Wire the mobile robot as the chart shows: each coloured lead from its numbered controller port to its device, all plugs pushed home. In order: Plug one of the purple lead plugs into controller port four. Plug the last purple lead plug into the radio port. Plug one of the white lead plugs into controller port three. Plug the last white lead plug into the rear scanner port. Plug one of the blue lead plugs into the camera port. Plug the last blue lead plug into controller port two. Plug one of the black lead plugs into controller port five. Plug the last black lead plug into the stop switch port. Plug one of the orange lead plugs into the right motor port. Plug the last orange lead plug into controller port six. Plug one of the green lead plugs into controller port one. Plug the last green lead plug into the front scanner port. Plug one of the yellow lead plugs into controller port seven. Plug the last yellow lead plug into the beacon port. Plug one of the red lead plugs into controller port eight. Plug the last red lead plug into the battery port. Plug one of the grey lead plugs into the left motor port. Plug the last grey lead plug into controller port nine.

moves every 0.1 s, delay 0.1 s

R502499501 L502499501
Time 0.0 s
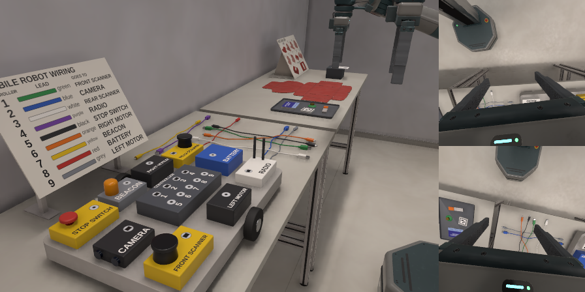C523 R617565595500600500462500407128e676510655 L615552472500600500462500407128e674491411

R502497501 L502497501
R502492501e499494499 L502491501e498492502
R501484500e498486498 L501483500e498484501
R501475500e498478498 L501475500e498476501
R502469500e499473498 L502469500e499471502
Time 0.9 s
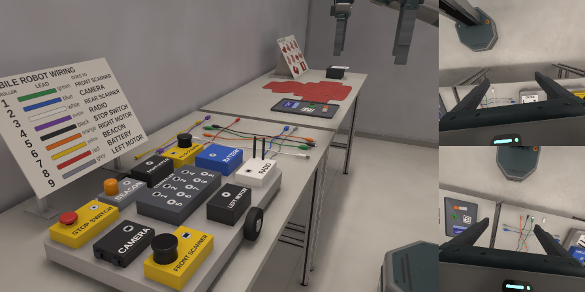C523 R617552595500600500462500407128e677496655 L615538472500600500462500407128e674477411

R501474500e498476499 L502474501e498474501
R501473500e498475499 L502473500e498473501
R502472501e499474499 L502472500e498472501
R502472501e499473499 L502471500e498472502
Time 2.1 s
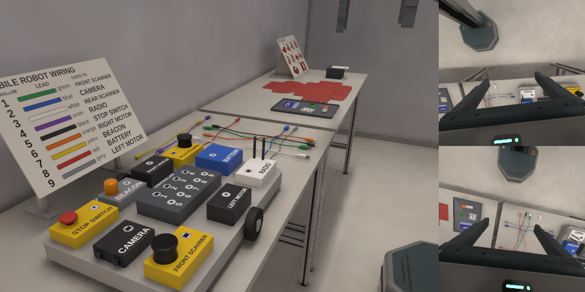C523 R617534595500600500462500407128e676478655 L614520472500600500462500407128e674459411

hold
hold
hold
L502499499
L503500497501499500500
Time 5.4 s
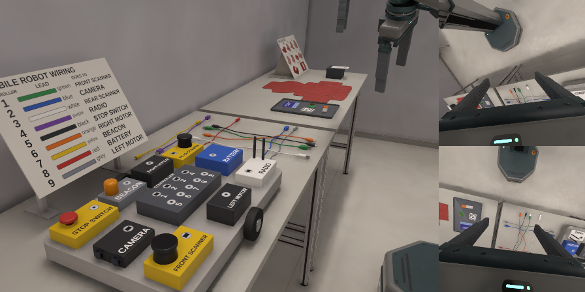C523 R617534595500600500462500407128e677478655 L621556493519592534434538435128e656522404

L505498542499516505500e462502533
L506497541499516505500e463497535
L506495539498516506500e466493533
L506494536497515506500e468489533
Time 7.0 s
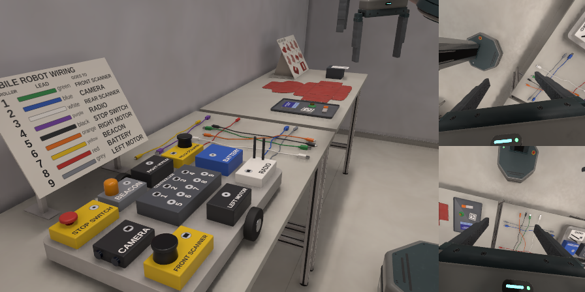C523 R617534595500600500462500407128e677478655 L625549530505600504402505482128e622502444

L502494506497504504500e496487513
L502495504497503503500e497489510
L502496503498502503500
hold
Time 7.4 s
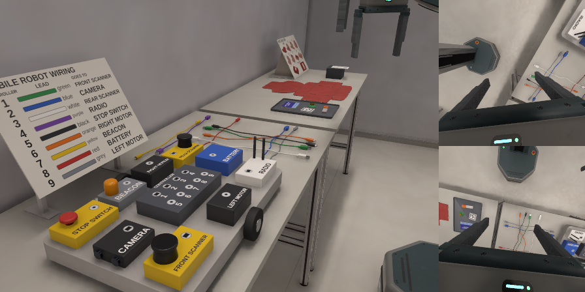C523 R617533595500600500462500407128e677478655 L625548531501600501401502486128e621498447

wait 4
L502499501
L503498501
hold
L503498501
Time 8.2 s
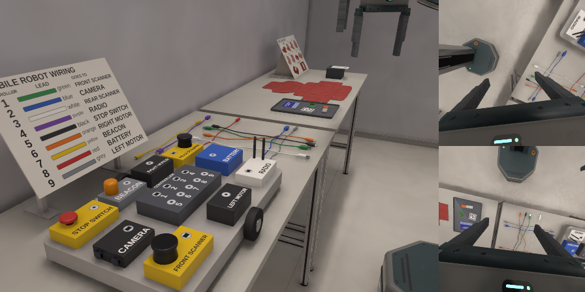C523 R617533595500600500462500407128e677478655 L626547531500600500401500486128e621497448

hold
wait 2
B503503499
B508508497
B513513495
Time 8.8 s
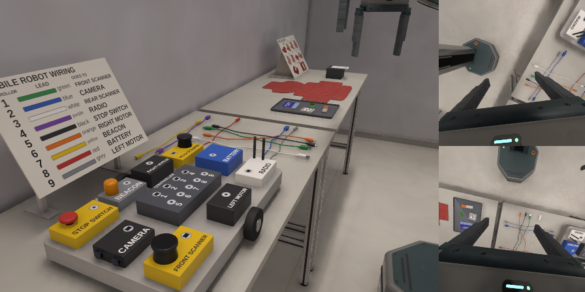C523 R617533595500600500462500408128e675478654 L625547532500600500401500487128e619497448

B517518494
B522523493
B526527491
B530531489
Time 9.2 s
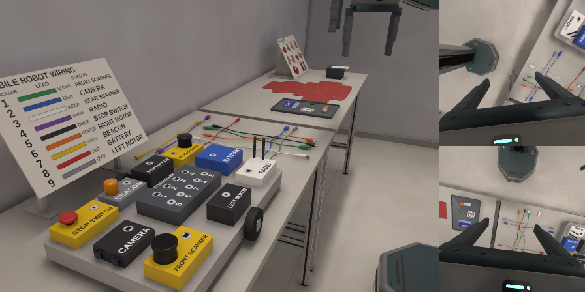C523 R609533593500600500461500408128e669478652 L616547530500600500401500488128e610497447

B534535488
B538539487
B542542486
B545545484
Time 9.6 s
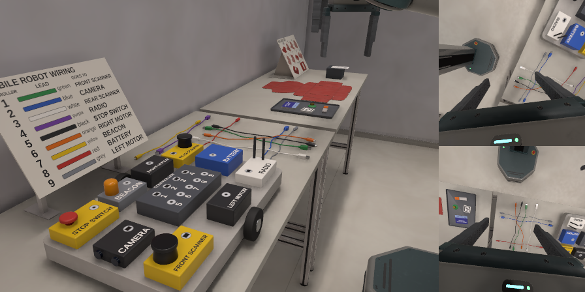C523 R590533590500600500457500410128e650478645 L595547526500600500400500492128e581497443

B547548483
B548550483
B550552483
B552553482
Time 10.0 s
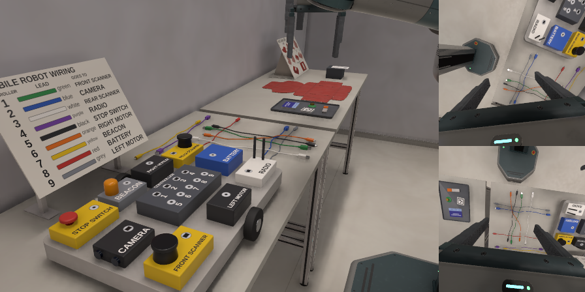C523 R569534587500600500453500412128e634478641 L571547524500600500400500496128e558497441

B553553481
B553553481
B552553482
B552553482
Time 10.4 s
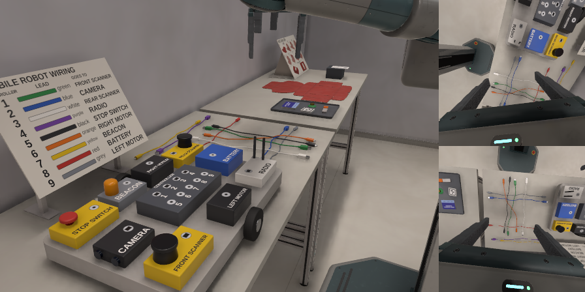C523 R543533585500600500448500414128e611478635 L541547521500600501400500502128e524497440

B551552482
B549550483
B547548484
B545546484
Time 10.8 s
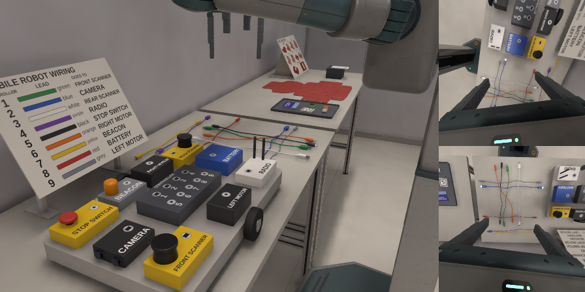C523 R514533584500600500444500417128e582478630 L509547520500600500400500508128e483497441

B542543485
B539539486
B535536488
B531532489
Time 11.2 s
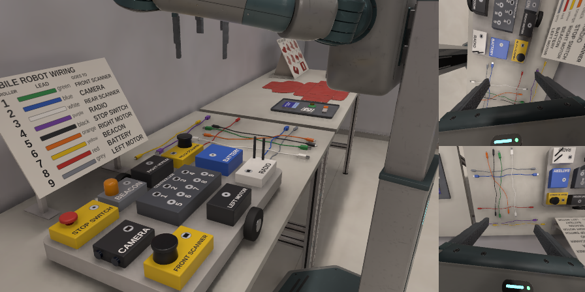C523 R493534585500600500440500420128e564478628 L486547522500600500401500512128e457497443

B527528490
B523523492
B518519494
B513514495
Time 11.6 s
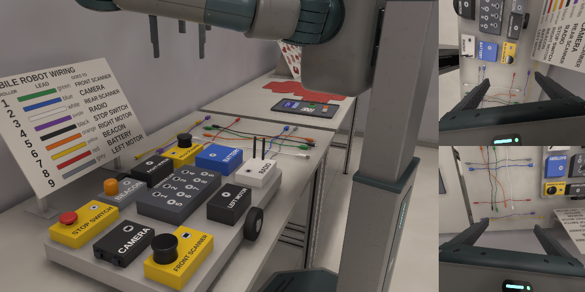C523 R481533586500600500438500422128e556478627 L472547523500600500401500514128e445496444

B508509497
hold
hold
hold
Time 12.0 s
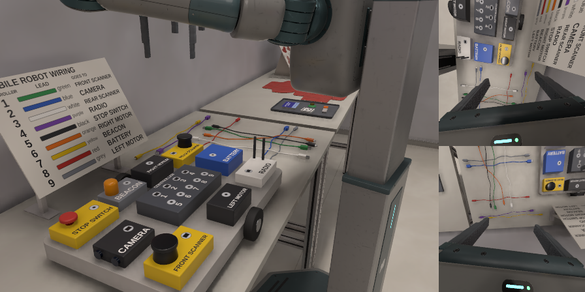C523 R476534586500600500437500422128e551478627 L467547523500600500401500515128e439496445

hold
hold
hold
hold
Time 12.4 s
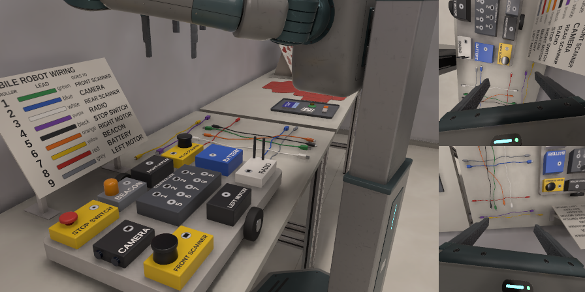C523 R477533586500600500437500422128e551478627 L467547523500600500401500515128e439497445

hold
hold
hold
hold
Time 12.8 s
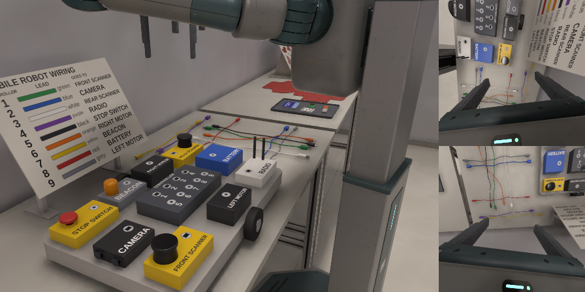C523 R477533586500600500437500422128e551478627 L467547523500600500401500515128e439497445

hold
R504505504497504499495 L502500501501500499495
R507513510492510499491 L504500502502499496491
R514528520483521497500 L506501506505498492500
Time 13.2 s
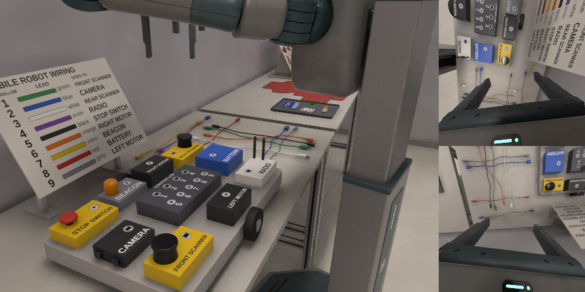C523 R477534586501600499436499423119e551478627 L467547523501600501401501515119e439497445

R519540529474531496495 L507501510508498489495
R524551537465543494500 L508500514512497486500
R526555540458551493496e570576556 L509498517514497484496
R526550539456555493500e581575550 L510495517515498484500
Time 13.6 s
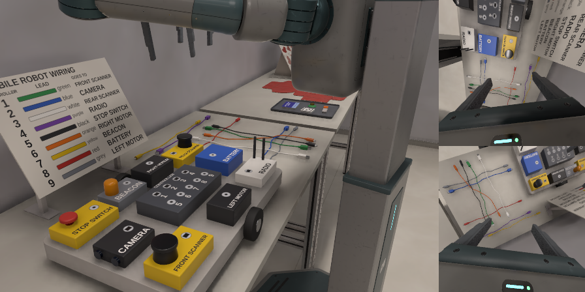C523 R484551598498592462408483464110e567499645 L469548527516598513402515513110e439502438

R522540535456555494495 L512493517515499485495
R516527531459552497500 L515493515513501488500
R510516529463549499496 L517492513512502490496
R505506527467545502500 L520493511510504493500
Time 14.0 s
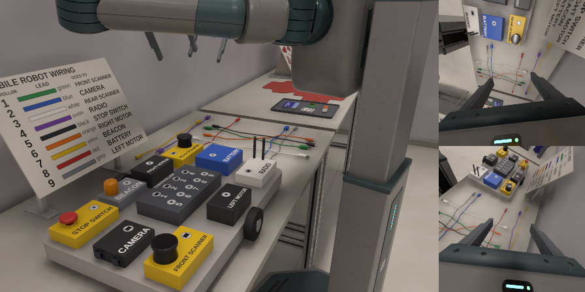C523 R489561608472570434404485525101e590516655 L473546532530592526405526516101e440507433

R502499526471542504495e569528506 L522494509508506494495
R499494526475539505500e561519502 L525496507506508496500
R498491526478537505496e553514499 L527497506504509497496
R498492526481535504500e545507498 L528498504503510498500
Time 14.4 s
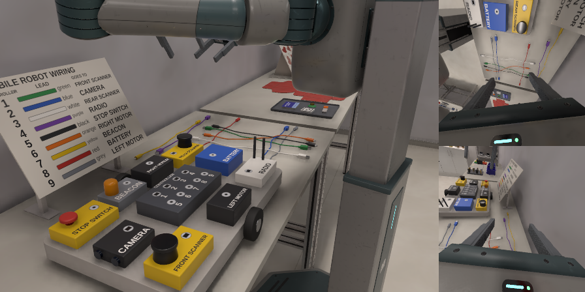C523 R489562617437546437428498570092e615527659 L480544535537587532408530525092e440510433

R499493526484534503495e539498498 L529499502502511499495
R501497525487532501500 L528501501502512500500
R503499524490530500496 L526502500502512500496
R504502519493524499500 L521502499501510500500
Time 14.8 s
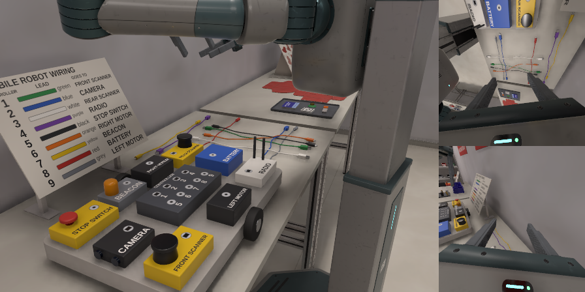C523 R489560626416534459461512591083e629527658 L489545537542586529412530537083e439510438

R504502513495517499500e501463502 L515501499500507500500
R503502506497511498500e494461502 L510501499500504501500
R502503503498508498500e486454501 L508501499500504501500
R504502504498508498500 L507501499
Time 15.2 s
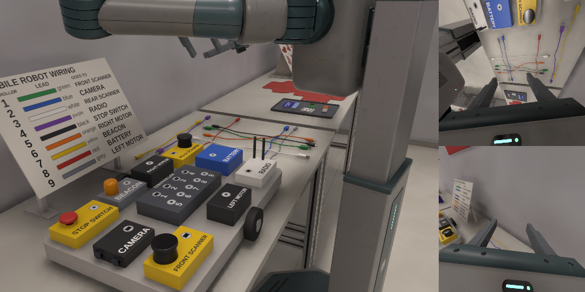C523 R490562631409534475481519596083e631511659 L494545537544586526416530545083e438510442

R505502506498508498500 L508501498500504500500
R506504508499509497495 L508502498501504501495
R507508510499511495500e476455493 L509502499501505501500
R509512513499514493500e479464493 L511503500500506502500
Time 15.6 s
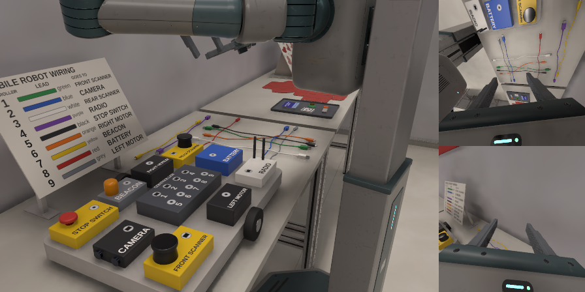C523 R491563633408536484491521597078e624494657 L497546537544586524418529549078e437510444

R511515515499517492495e486478495 L512504500500507502495
R514518516499518490500e493490498 L513505500500507502500
R517523516500519488500e491495499 L512506501500508503500
R520528517500520486496e490496500 L512508502500508503496
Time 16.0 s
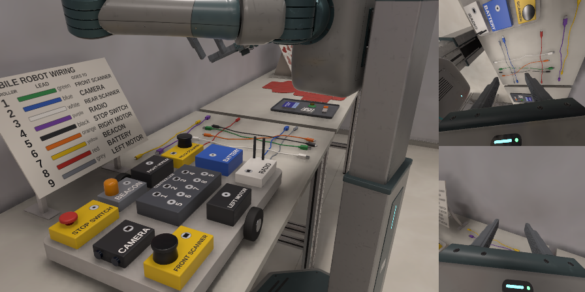C523 R495569639410545501513522597073e622488656 L501548537544587520421527556073e437511449

R524534519501521483500e482495499 L510511505500508504500
R527539522502523480495e473494498 L508514507500508504495
R530542525504525477500e466493498 L504516511500507505500
R530543529505527476496e458500498 L500519514500506506496e500503524
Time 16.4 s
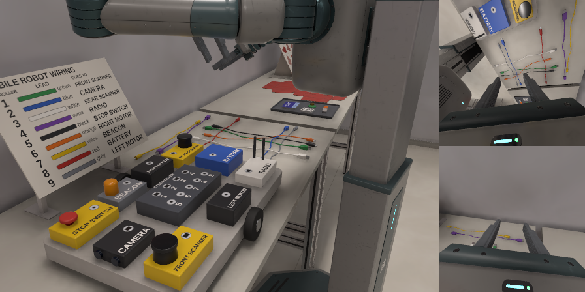C523 R502579645422559521537517591064e618487656 L503552539542589516425524562064e437511454

R527542534507528476500e452510498 L494523519500504506500e500505525
R521542537508530476495e446522499 L489529523499502507495e501507526
R511540540510534478500e437537498 L480536528497499507500
R500538538511536482496e429552494 L472543530496496508496
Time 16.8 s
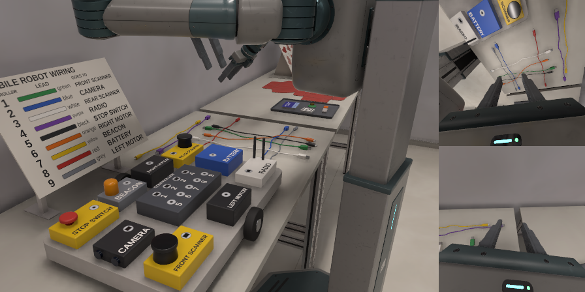C523 R510594657452574547566496575055e604490655 L501560546536592514427519565055e436513462

R487536531513538487500e424566488 L463551530494494510500
R477534522513538493495e422575480 L457556527493492511495e501513518
R469532508514537498500e419573469 L453559521492491512500e504519523
R465531497514535503496e418564458 L449559515492491512496
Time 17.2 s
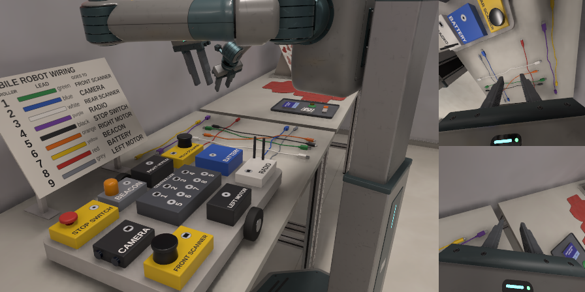C523 R506606668489571570589476539046e581509652 L489577556526596508421516559046e437518471

R463531484514533508500 L446561507491491513500
R462530475514531511495 L443559500490491514495
R465531464513529513500 L441559493489491515500
R470531457512528513495 L441556488489491515495
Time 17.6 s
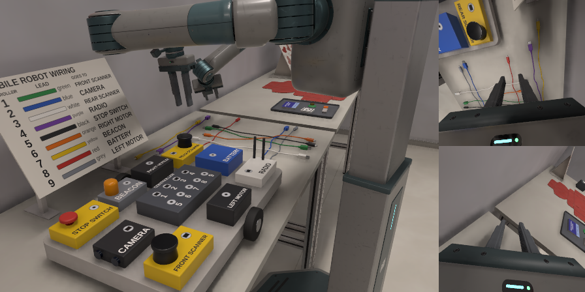C523 R494617663513560579598480499037e555529637 L470598559512599499413511549037e438524477

R478529454511526513500 L443551484490493514500
R484525455510522512496 L450543482491494513496e503511507
R491519463508516510500 L462531484493496511500
R496512473506511507500 L475519488495497508500
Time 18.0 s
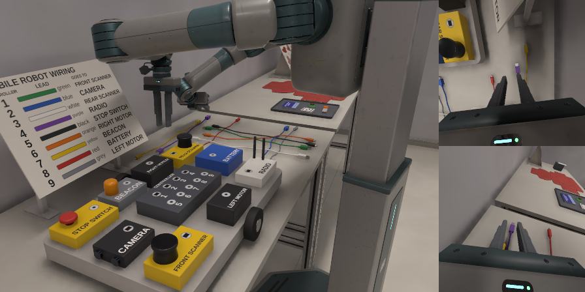C523 R486627648529553580595494469028e539546616 L452615554498599487409504541028e440530480

R500506486 L487509494
hold
L500500499
hold
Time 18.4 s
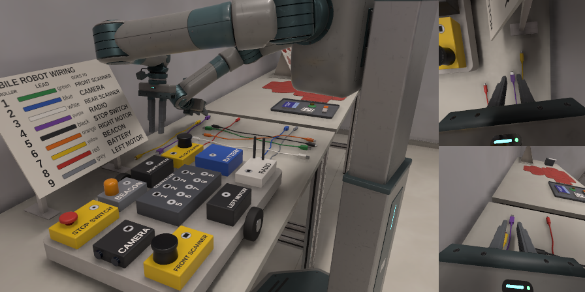C523 R485629643533551579592500462028e535551608 L447619551494599484408500539028e440531480

hold
hold
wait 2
R502498500
R503497500
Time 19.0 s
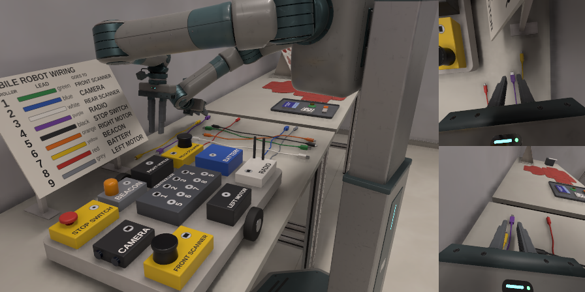C523 R485629643532551580593500462028e535551608 L447619551493599484408500539028e440531480

hold
hold
R502499500
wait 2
R504501505
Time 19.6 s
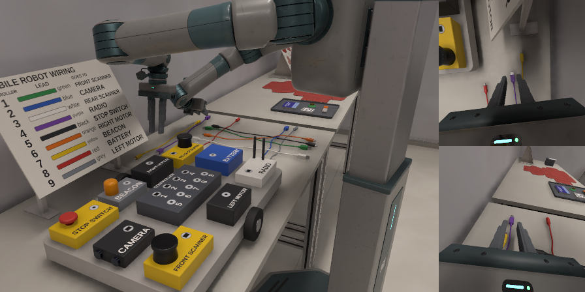C523 R485629643532551580593500462028e535551609 L447619551493599484408500539028e440531480

R506503511
R510507519499501500500
R511509524
R512511525
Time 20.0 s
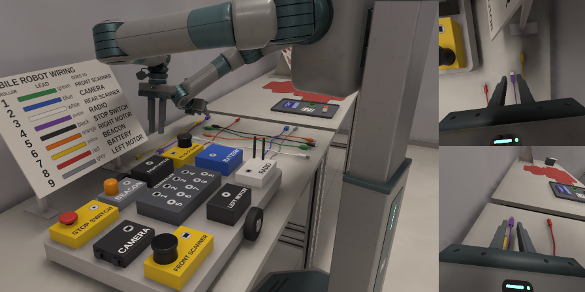C523 R487630647533552579592500462028e536551610 L447619551493599484408500539028e440531480

R510512522
R508512515 L501499500
R505512509
R504509504
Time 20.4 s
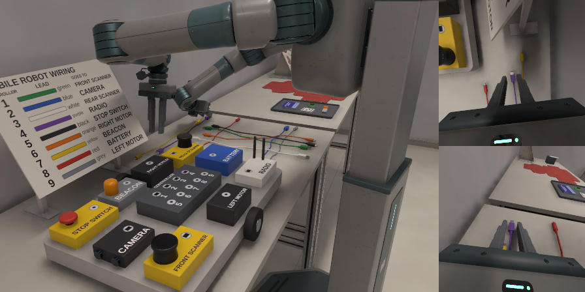C523 R490635654533552579592500461028e539554612 L447619551493599484408500539028e440531480

R502506501
hold
hold
hold
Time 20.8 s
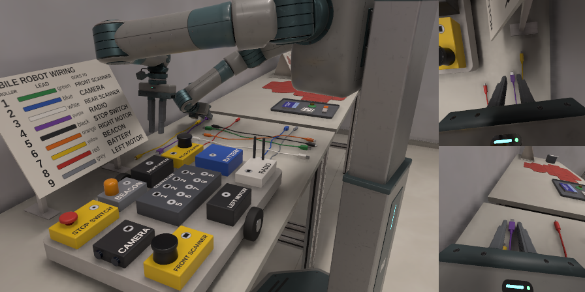C523 R490637655533552579592500461028e539556611 L447619551493599484408500539028e440531480

R501499500500500500472
hold
hold
R502499499
